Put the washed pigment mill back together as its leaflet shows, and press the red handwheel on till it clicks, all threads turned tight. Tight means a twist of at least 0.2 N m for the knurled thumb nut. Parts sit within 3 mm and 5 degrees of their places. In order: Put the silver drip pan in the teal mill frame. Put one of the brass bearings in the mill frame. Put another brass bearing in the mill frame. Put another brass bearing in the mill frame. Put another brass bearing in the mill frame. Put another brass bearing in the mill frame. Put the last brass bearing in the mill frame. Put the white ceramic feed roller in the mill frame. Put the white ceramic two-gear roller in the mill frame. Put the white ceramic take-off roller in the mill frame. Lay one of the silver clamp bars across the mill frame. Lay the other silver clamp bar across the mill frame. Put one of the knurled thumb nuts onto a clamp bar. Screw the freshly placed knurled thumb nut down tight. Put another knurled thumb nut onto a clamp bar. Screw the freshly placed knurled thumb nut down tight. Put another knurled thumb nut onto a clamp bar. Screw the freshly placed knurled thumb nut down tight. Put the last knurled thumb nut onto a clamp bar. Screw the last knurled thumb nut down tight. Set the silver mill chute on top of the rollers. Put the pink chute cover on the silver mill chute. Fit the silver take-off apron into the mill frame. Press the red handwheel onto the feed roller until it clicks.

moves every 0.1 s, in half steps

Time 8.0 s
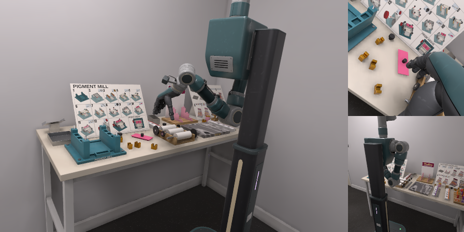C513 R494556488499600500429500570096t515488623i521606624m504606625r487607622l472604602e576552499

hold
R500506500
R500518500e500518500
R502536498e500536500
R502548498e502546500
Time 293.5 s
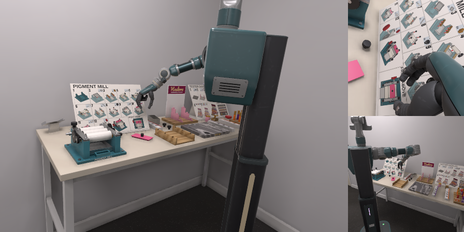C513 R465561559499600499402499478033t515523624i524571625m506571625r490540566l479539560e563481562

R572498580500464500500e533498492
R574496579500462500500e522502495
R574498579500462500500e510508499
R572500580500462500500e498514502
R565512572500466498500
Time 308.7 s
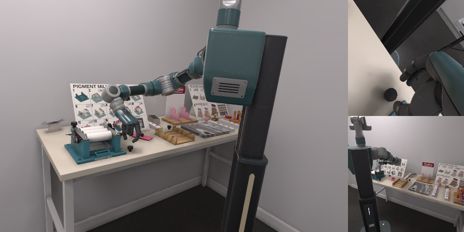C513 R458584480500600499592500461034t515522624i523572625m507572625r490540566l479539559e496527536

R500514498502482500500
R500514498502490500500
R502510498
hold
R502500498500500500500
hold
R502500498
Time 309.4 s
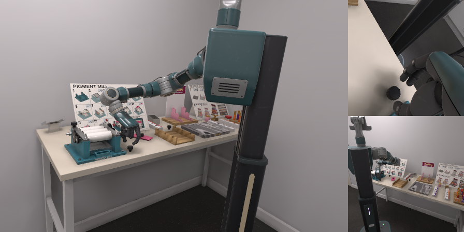C513 R458587480500600500595500468034t515522624i523572625m507572625r490540566l479539559e494528534

R502504502
R505508505
R505516505
R502520502
R502522498
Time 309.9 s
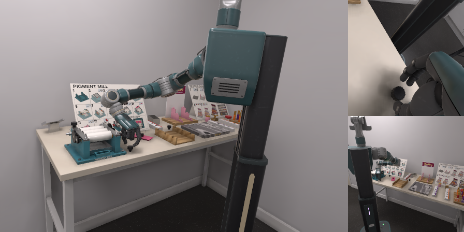C513 R458590481500600500595500468034t515522624i523572625m507572625r490540566l479539559e495529534

R501520496
R502516498
R502510500
hold
R502500498
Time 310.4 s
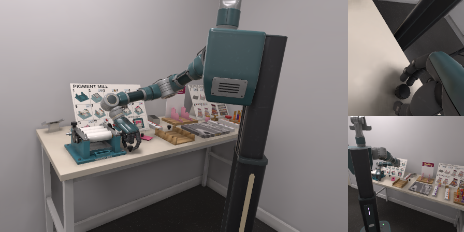C513 R458594481500600500595500467034t515522624i523572625m507572625r490540566l479539559e495530533

Rt500503500i500498500m500497500
Rt500505500i500496500m500495500
Rt500505500m500495500
Rt500505500i500496500m500495500
Rt500504500i500496500m500495500
Rt500504500i500496500m500495500
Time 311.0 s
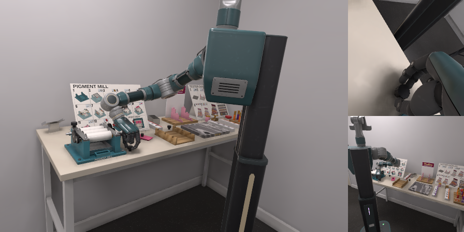C513 R458594481500600500595500467023t515528625i523567625m507566625r490540566l479539559e495530533

Rt500499500i500496500m500500499
Ri500496500m500501499
Rt500503499i500501500m500498499
Rt501511497i500499499m500495499r500500499
Rt501516496i499496498m499492498r500500497l500500497
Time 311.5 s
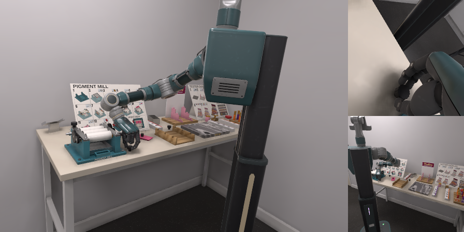C513 R458594481500600500595500467021t515528624i524564625m507564625r490540566l479539559e495530533

Rl501500497
Rt500512497i499494499r500500497
Rm500492497r500500497l501501498
Rt500512497l500500498
Rr500500497l500500498
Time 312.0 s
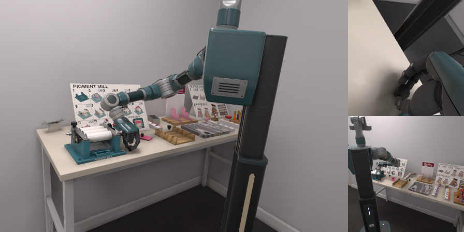C513 R458594481500600500595500467019t516530624i523564625m506564625r490540561l479540556e495530533

Rt500513496r500500497l500500498
R502496498t500514496m500492497l500501498
R502484498i499494498r499501498l500501498
R502466498t500515496m500491497l500501498
R502444498r500501498e494474515
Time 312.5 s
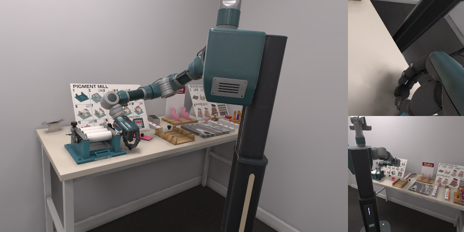C513 R458591481500600500595500468019t515530624i523563625m506564625r490541558l478541552e495529534

R500428498r500501499l500501499
R500414498m499491496e488454520
R500410498500498500500t501516495r500502499e484444518
R495416495500496500500i499494498e477438513
R491430491500490500500t500517495i499493498m500490496e474448501
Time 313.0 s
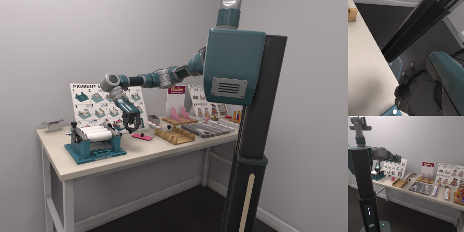C513 R458570481499600500595500469018t516530624i523563625m506563625r490543556l478542551e492517538

R486450484500482500500e466458486
R479468476500476498500e458464473
R472484471502470498500e451466460
R470494469502466500500e450468454
R470500467500464500500e454470451
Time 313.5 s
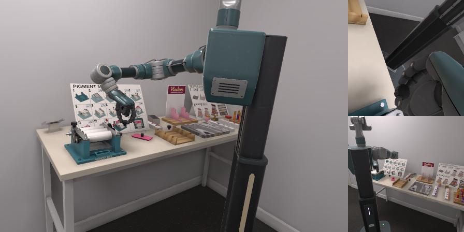C513 R452562475500600500600500491018t515530624i523563625m506563625r490543556l478542551e481507531

R470502469500466500500e458470451
R475508475500470500500e464472454
R481512480500476502500e471474461
R488516485500484502500e480482472
R495514491500490502500e488490481
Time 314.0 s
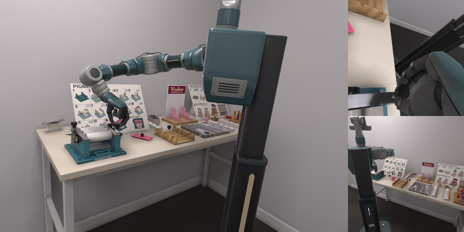C513 R446564470500600500599500514018t515530624i523563625m506563625r490543556l478542551e472500520

R500510496e493498489
hold
hold
R502498498
R502498498500500498500
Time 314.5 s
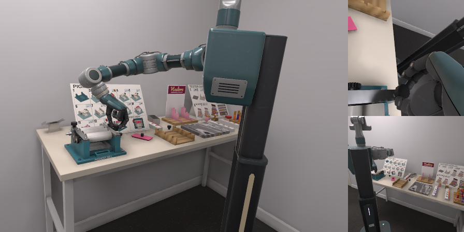C513 R445566469500600500599500517018t515530624i523563625m506563625r490543556l478542551e472500519

R500498498498500486500e492496485
R500498496497500478500e484494472
R498500496500500482500
R502504498
R504506500
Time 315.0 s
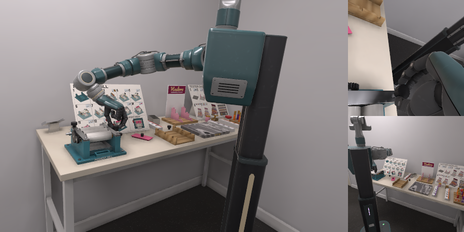C513 R445567469512599499598489517018t515530624i523563625m506563625r490543556l478542551e470499515

R504504500
R502504498
R502506498
R502508498
R502506498500506500500
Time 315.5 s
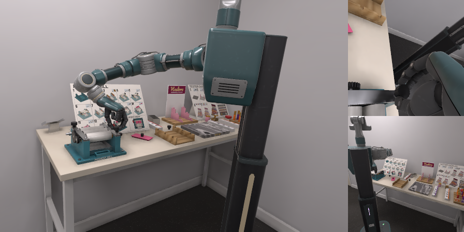C513 R445568469512599499598489517018t515530624i523563625m506563625r490543556l478542551e470500515

R502504498504538500500e508500515
R502502498510574501500
R502500500512592501500t499516495
R504500500510592501500
R502500498510588501500
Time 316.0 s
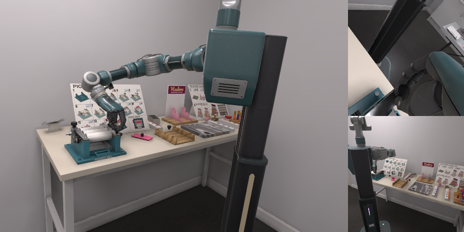C513 R445569469511599499591489459018t515530624i523563625m506564625r490543556l478542551e475502524

R502500498510584501500
R500500498508580499500m500488495
R500500498508574499500e543494551
R500500498508568501500
R500500498506560501500
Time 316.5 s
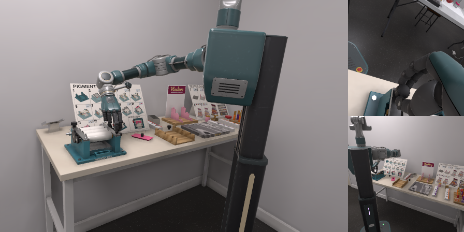C513 R446569469512599499538495408018t515530624i524564625m507564625r490543556l478542551e486502538

R500500498504538501500
R500500498502516502500
hold
hold
Rt500512497i499495499m499492497
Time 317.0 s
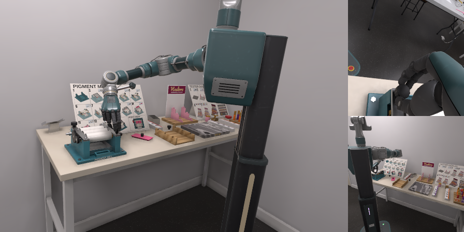C513 R446569469512599499526496404018t515530624i524563625m507563625r490543556l478542551e490501542

Rt500504499i500498499m500497499
Rt500499500i500501500m500501500
Rt500499500i500501500m500501500
Rt500498500i500502500m500502500
Rt500498500i500502500m500502500
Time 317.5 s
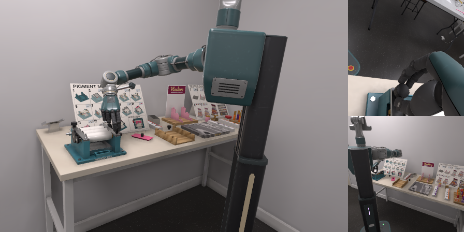C513 R445569469511599499527496404022t515528624i524566625m507565625r490543556l478542551e489501542

Rt500496500i499503500m500504500
R502498498i499503500m500503500
hold
Ri500501500r500499502l500500503
Rr500498506l501498505
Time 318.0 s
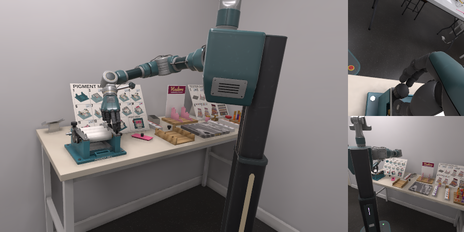C513 R445569469511599499527496404030t515524624i523569625m507569625r490542557l478542553e489501542

R501504492m499500500r500498504l500499503
R504510485r500497504l501498504
R520506481500496500500r500498503l500499504e496498497
R535498475500490500500r500499503l501499503
R533494460498488500500l500500502
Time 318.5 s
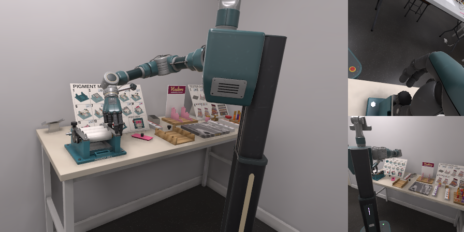C513 R449570466511599499531496405039t514515625i523569625m506569625r490539564l479539558e489501541

R522496447498488500500t502508499r500500502
R496498450498488500500t500515499r500501501
R475500463498488500500t495521498r500501501
R459502493496488500500t488518498r500501501
R459506529498486500500t487507498
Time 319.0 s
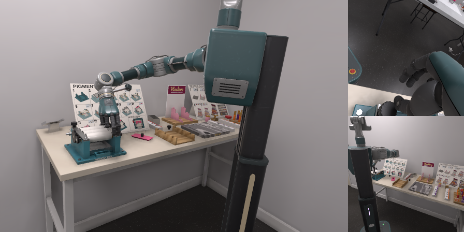C513 R445570459512599499540494409023t516531623i523569625m506569625r490540565l478539559e483503534

R486504548498486500500t495499500e507500507
R514498547498488500500t499494501e514492518
R535494524498488500500t502492502
R546494498500488500500t506493502
R545494470500488500500t509498501
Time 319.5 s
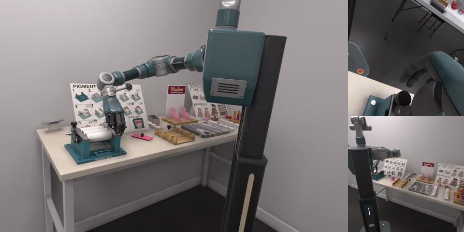C513 R448570467511599499549493413036t509518625i523569625m506569625r490540566l478539559e486502538

R532496452500488498500t509505500
R505498447498488498500t505512499
R481500458498488500500t498517498
R462502487498488502500t491517498
R454504516498488502500t486508499
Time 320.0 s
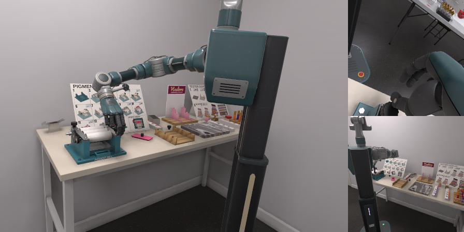C513 R449569460511599499557493418022t526532623i523569625m506569625r490540566l478539559e481504532

R471506542498486500500t489498500e498500496
R496506551498486500500t491491502e507494511
R527500535500488500500t495489502
R548496512500488500500t501489502
R552494479500488500500t506494502
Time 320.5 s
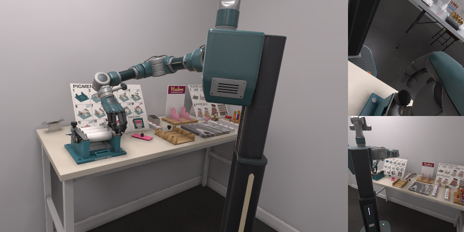C513 R449569468510599499567492426038t505516624i523569625m506569625r490540566l478539559e483503534

R543496458500488498500t510502501
R520500449500488498500t511512501
R497502456498488496500t509524500
R477504477498488496500t505533499
R470508502498488498500t502538497e478502470
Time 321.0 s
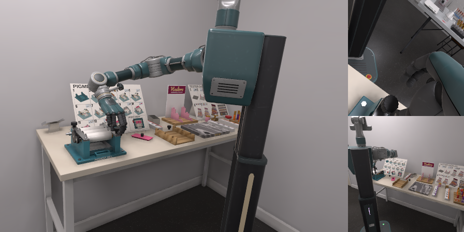C513 R448569462511599499574491433039t514515625i523569625m506569625r490540566l478539559e479504529

R479508529498488498500t504534495
R495502543498488498500t504521495
R521498536498488498500
R543494521500488500500t510506499
R556492499502488500500t515504500
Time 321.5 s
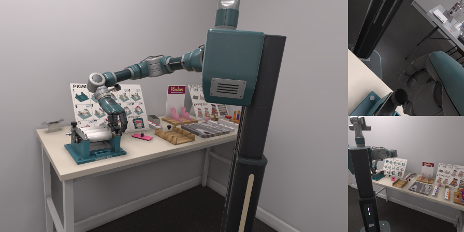C513 R449570467510599498581490442027t500527622i523569625m506569625r490540566l478539559e479503530

R556494481502490498500t520507500
R534498470500490498500t525513499
R507500473500490498500t527512498
R470504486498490500500t505495501e473502461
R452506502500490498500t494489502e475498463
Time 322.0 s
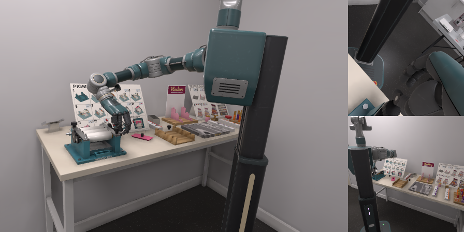C513 R452569463511599498586489450017t525537621i523569625m506569625r490540566l478539559e477504527

R459506523500490500500t491487503e488496481
R475506541500490502500t490479505
R506506546500488502500t496475506
R535500536500488500500t502479504
R553494504498488500500t504489501
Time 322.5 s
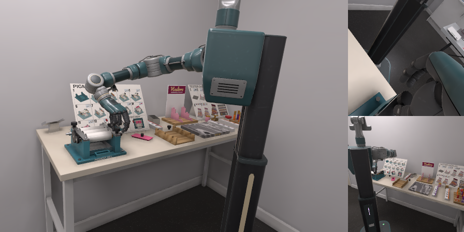C513 R450570470511599499591489460039t512515625i523569625m506569625r490540566l478539559e477503527

R549492476500488500500t503497500
R527494458500488500500t502504500
R503498455498488498500t499513500
R475500465496488499500t493520500e472502457
R459502481496486500500t489524499e472498457
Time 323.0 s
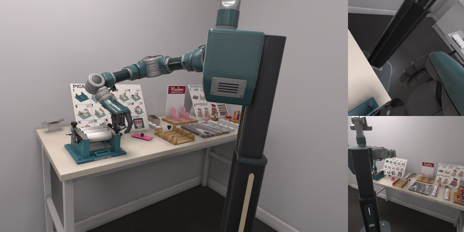C513 R451569466511599499594489468048t529506625i523569625m506569625r490540566l478539559e476504525

R462504503498484500500t486526498
R477504523500486500500t488525496
R489502526500492500500t492517496
Rt495511497
hold
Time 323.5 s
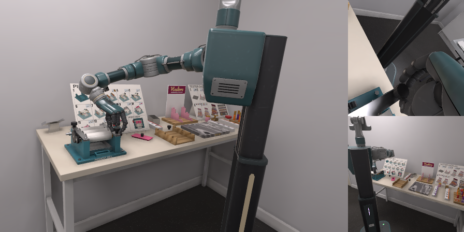C513 R446570468511599499596489476024t507531622i523569625m506569625r490540566l478539559e473503521

Rt503505500
R506498499t506503500
R519496510500496500500t507502501
R536496518500492500500t508501501
R552494510500488500500t511504500
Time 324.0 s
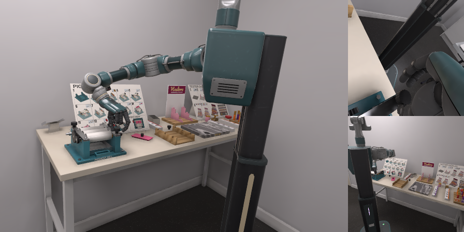C513 R449570470511599499597489479037t508517625i523569625m506569625r490540566l478539559e475503524

R557496491498488498500t513510499
R543498471498488498500t509518498
R515498456498488498500t499518497e480502468
R477502463500488500500t497506499e472500455
R454506484500488500500t496497500e474502455
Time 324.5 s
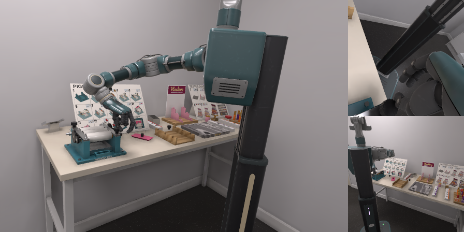C513 R453569464511599499599489490017t519537622i523569625m506569625r490540566l478539559e474503521

R453508512498488500500t495491502e484500472
R464506535498488500500t497485503
R491502543500490500500t500486503
R521498542500490500500t504490502
R547494520500488500500t503496501
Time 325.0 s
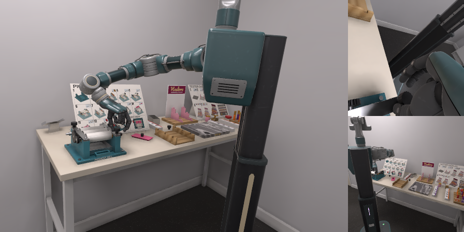C513 R449570472512599499599488500037t514517625i523569625m506569625r490540566l478539559e473502521

R554492497500488500500t503501500
R539494473498488500500t501506499
R517496460498488500500t496511499
R486500455498488500500t492511499
R461504463498486500500t485506499
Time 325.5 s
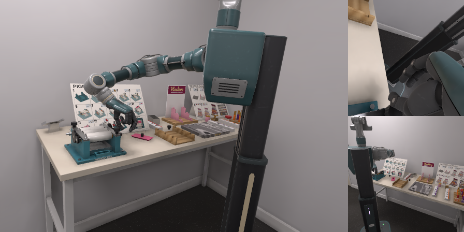C513 R455569469511599500599489508023t529531623i523569625m506569625r490540566l478539559e473503521

R448506484498486500500t483496501e479498458
R449510508498486500500t484483503e487496473
R458510521t490475506e492498485
R474510521t501485505i500497500m500497500
Rt506496502i500495500m500495500
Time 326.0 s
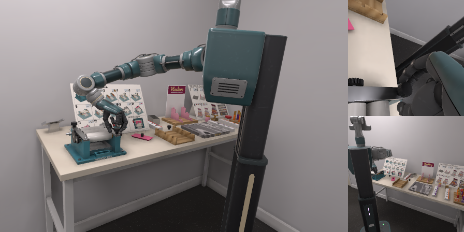C513 R444571470512599499598488517029t509524624i523568625m506569626r490540566l478539559e470503514

Rt507502501i500495500m500499500
R501496496t505501500i500495500
Ri500495500
Rt501503499i500499499m500498499
Rt501511498i499495498m500494498r500500499
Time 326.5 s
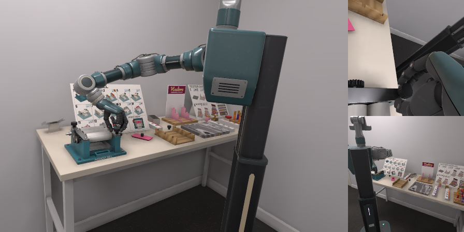C513 R445571470512599499598489517024t515527624i524564626m506568626r490540566l478539559e470502514

Rt502523493i498489496m500488495r500500497l500500498
Rt503532487i498483494m500483493l501500497
Rt503530486i498483493m499482492r500500497
R501498496500506500500i497483493m499481492r500500497l501501498
R502498498504538500500i497483494l500500498
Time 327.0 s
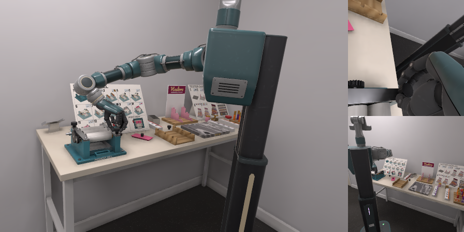C513 R445571470512599499598489513015t516534623i524562625m506567625r491540561l479540556e470503514

R504498498508574501500r499500497l500500498e521506540
R505498495510592501500l500500498
R505500495510594501500r500501497l500501498
R503500496510590499500e540500560
R503500494510584499500t503529486r500501498l500501498
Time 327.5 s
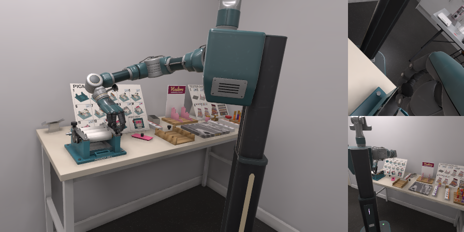C513 R446571470512599499579490439015t516534623i525561625m506566625r490541558l478541553e478504527

R501500494510578501500
R501500494508576501500
R501500494506570501500t502530486m499483493r500501499l500501499e542490549
R499500494506562501500
R499500494504540501500
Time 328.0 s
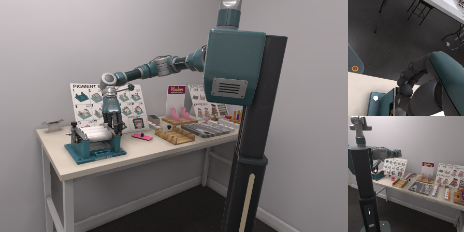C513 R446571470512599499530495405015t518533623i525560625m506565624r490542556l478542551e488502540

hold
Rt501532485i496485494m500485494r499501500
hold
Rt500525490i497489496m500489496r500501500
Rt500509498i500496499m500496499r501500500
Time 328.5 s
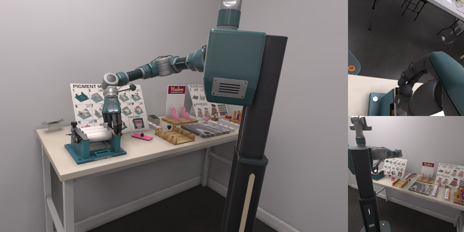C513 R446571469512599498527495404015t518532624i524561625m506564624r490543556l478542551e490502542

Rt500499500i501500500m499500500
R498500496i501501500m499501500r500499500
Rt499499499i500502500m500502500
Rt499499500i500502500m500503500
Rt498495499i500506499m500505500r500500501l500499501
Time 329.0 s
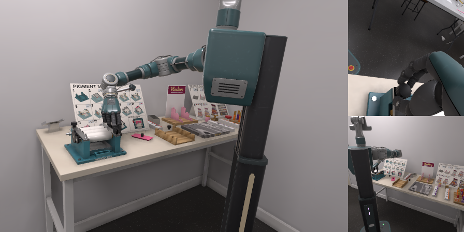C513 R446571469511599498527495404022t519528624i525564625m506567624r490542556l478542551e489502541

Rt497495500i499507500m500504501r500499502l500500503
Rt496496500m501501501r500499506l500499504
Rt498499501i499502501r500499504l501498506
Rr500499503
R499498492r500500502l500499502
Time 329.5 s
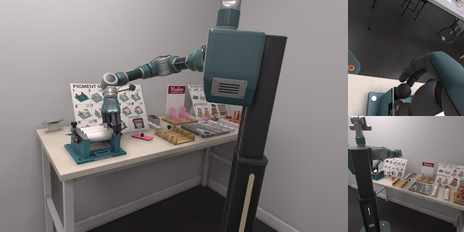C513 R446571469511599498527495404030t515524624i524570626m506569625r490540561l479540557e489502541

R500498486500498500500l500500502
R518496482500484500500r500500502
R538494479498468500500r500500502
R542494467496460500500r500500502
R533494456494458499500t502507499r500500502l501499501
